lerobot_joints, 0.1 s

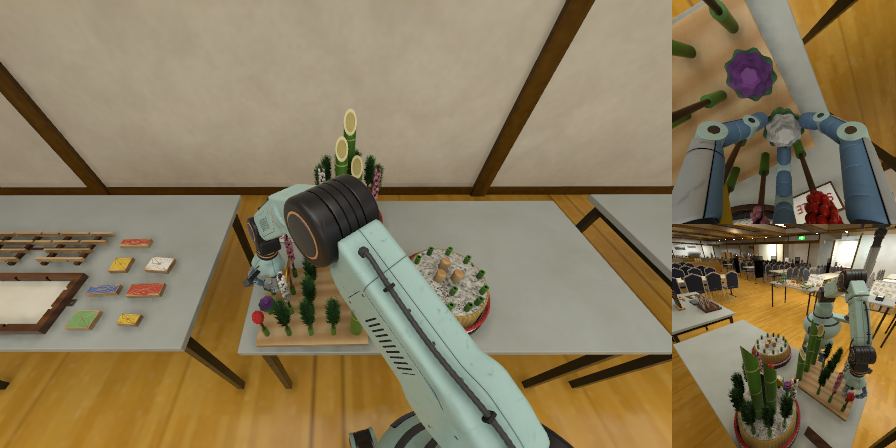R joints -30 55 78 8 40 -1, 494 342 90, -4 14 -99, 91 42 3, 41, tips 0 -29 147, 24 14 146, -24 14 146. Torso joints 305. Base. Camera 47 197 817, 67 -11 -73, -16 -99 0
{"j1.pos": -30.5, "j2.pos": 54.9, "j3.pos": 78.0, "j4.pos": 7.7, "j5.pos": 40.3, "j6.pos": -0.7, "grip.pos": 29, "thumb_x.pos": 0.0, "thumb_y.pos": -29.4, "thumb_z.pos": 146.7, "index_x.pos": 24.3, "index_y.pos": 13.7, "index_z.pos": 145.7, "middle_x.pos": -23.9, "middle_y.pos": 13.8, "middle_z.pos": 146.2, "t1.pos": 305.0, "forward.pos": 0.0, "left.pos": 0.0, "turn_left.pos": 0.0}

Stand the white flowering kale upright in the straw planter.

{"j1.pos": -30.5, "j2.pos": 55.6, "j3.pos": 77.5, "j4.pos": 7.3, "j5.pos": 40.3, "j6.pos": -0.3, "grip.pos": 18, "thumb_x.pos": 0.0, "thumb_y.pos": -18.5, "thumb_z.pos": 142.9, "index_x.pos": 12.4, "index_y.pos": 6.9, "index_z.pos": 142.0, "middle_x.pos": -13.1, "middle_y.pos": 8.0, "middle_z.pos": 142.5, "t1.pos": 304.7, "forward.pos": 0.0, "left.pos": 0.0, "turn_left.pos": 0.0}
